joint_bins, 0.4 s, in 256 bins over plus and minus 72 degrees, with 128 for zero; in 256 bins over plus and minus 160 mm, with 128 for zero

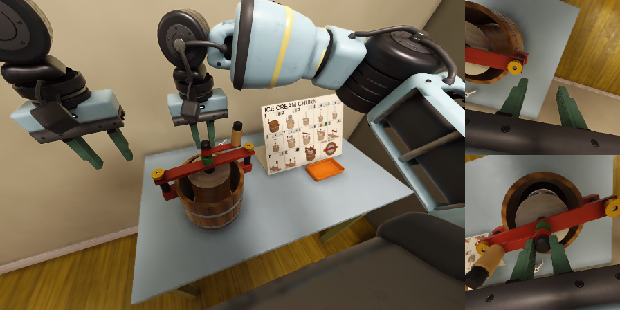R joints 135 18 -89 89 -75 96 -108, 504 -48 297, 0 0 -100, 0 100 0, 22. L joints 134 34 -82 101 106 -103 76, 478 140 325, 0 -1 -100, -10 100 -1, 44. Torso joints 384. Base. Head -18 45. Camera 201 -25 549, 67 -21 -71, -30 -95 0

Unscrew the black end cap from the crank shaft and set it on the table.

130 128 129 126 129 130 127 0 128 128 128 128 128 128 128 102 128 128 128 128 128 128
